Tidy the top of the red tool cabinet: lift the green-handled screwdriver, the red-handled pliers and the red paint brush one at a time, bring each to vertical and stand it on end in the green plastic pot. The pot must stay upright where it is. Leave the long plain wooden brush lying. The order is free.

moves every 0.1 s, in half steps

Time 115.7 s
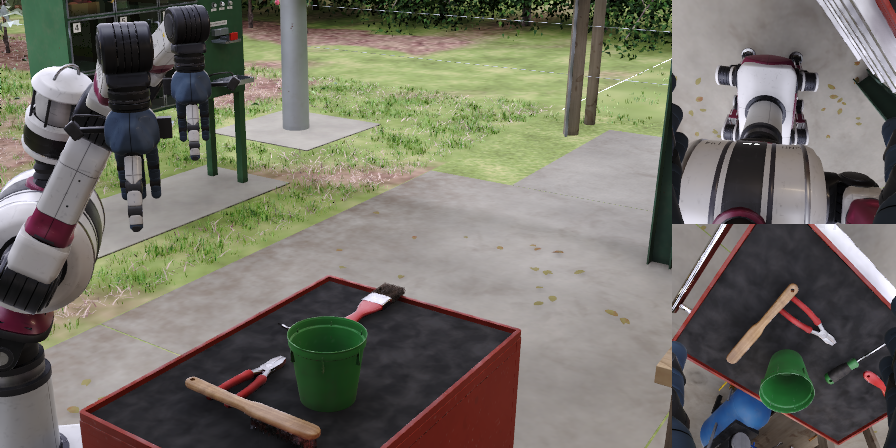C519 R426596566500600499485501599126t500425645i523574647m500574647r477574647e400578630 L431603682500600500515500401126t500576645i523426647m500426647r477426647e392584740

Rt500501500i500499500m500499500r500499500
R507512503500498500500t500509500i500491500m500491500r500491500 L499506510
R518532505500496500500t500512500i500488500m500488500r500488500e528518517 L495514525
R533554510500488500500t500511500i500489500m500489500r500489500e539528527 L493524545
R545572514500480500500t500509499i500490499m500490499r500490499 L493532559
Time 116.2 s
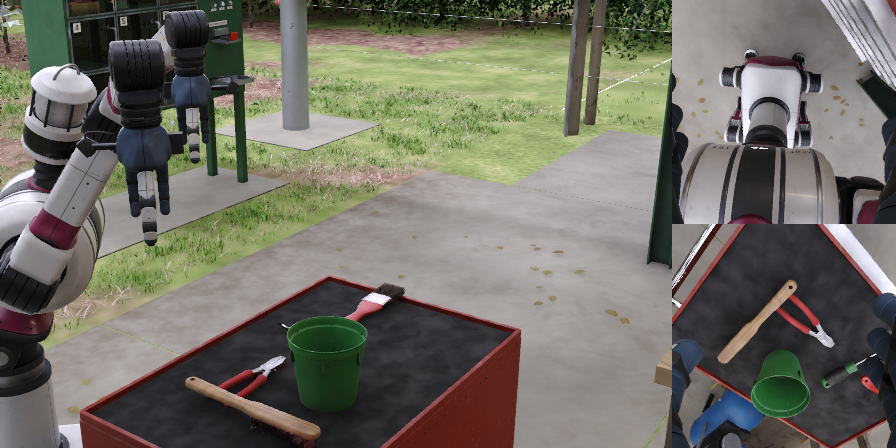C519 R431605568500600500479500598108t500436646i523561647m500561647r477561647e405581633 L430607689500600500515500401126t500576645i523426647m500426647r477426647e392584747

R549586516501472502500t500507499i500489499m500489499r500489499 L490536566
R551592517501464502500t500506500i500489500m500489500r500489500 L489536567
R553594516501458502500t500506500i500489500m500489500r500489500 L490532559
R554596517499456503500t500507500i500494500m500494500r500494500 L493526548
R550596515498456501500t500508500i500495500m500495500r500495500 L495516529
